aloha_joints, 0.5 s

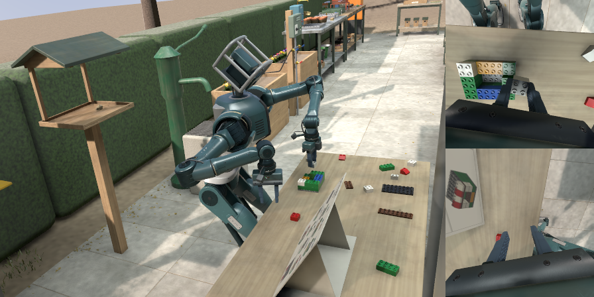R joints 116 114 -107 135 -92 102 -76, 235 -425 136, 1 0 -100, -99 -14 -1, 46. L joints 103 20 -111 115 -86 71 72, 352 35 83, 0 1 -100, 34 94 1, 31. Torso joints 298. Base. Camera 538 -1749 917, -31 87 -38, 95 29 -10
[1.792, 0.343, -1.936, 2.002, -1.494, 1.236, 1.260, 0.28, 2.029, 1.989, -1.865, 2.363, -1.610, 1.781, -1.319, 0.41, 0.298, 0.000, 0.000, 0.000]

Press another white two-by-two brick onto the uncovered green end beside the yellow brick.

[1.769, 0.266, -1.938, 2.019, -1.524, 1.212, 1.560, 0.00, 2.030, 1.990, -1.865, 2.363, -1.610, 1.782, -1.320, 0.41, 0.298, 0.000, 0.000, 0.000]
